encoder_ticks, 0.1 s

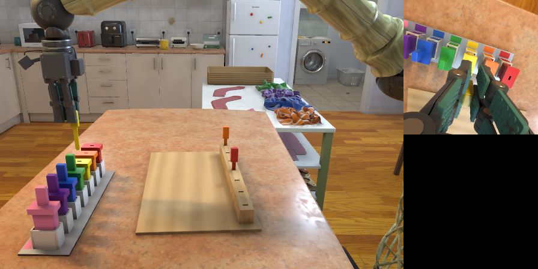R joints 132 22 -25 60 6 -69 6, 828 -685 216, -1 0 -100, -65 -76 0, 11. Torso joints 649. Base. Camera 1112 126 454, -62 -71 -34, -75 66 1
3546,2294,1761,2732,2116,1264,2120,11,649,0,0,2048

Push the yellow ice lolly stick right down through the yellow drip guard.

3506,2310,1770,2669,2121,1248,2123,0,649,0,0,2048
